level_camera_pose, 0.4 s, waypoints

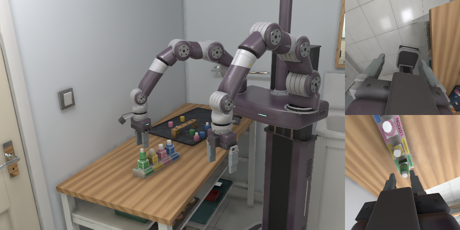R -168 592 1346, -1 100 -1, 65 0 -76, 40. L 146 530 1005, 0 100 0, -58 0 82, 94. Base. Camera 742, -2 32 95, 100 5 0
R458648587499600499565500424040 L537633501500600500442500582094 B500500500

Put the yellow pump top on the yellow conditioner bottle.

R469646620499600500593501463050
